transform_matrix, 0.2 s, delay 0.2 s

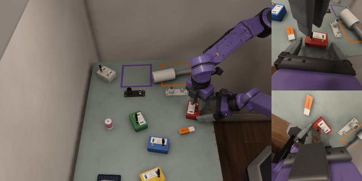R 593 -24 891, 0 0 -100, 74 -68 -1, 27. L 570 -44 833, 84 -16 -51, -19 -98 0, 94. Base. Camera 711 688 1815, 11 -64 -76, -99 -7 -8
right matrix: 0.677 0.736 -0.005 0.593 0.736 -0.677 0.005 -0.024 0.000 -0.007 -1.000 0.891; gripper: 0.027
left matrix: 0.501 -0.190 0.844 0.570 -0.097 -0.982 -0.164 -0.044 0.860 0.000 -0.510 0.833; gripper: 0.094
base: 0.000 0.000 0.000

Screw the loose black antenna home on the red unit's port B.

right matrix: 0.676 0.737 -0.004 0.593 0.737 -0.676 0.004 -0.025 0.000 -0.006 -1.000 0.950; gripper: 0.060
left matrix: 0.501 -0.188 0.845 0.538 -0.096 -0.982 -0.162 -0.037 0.860 0.000 -0.510 0.894
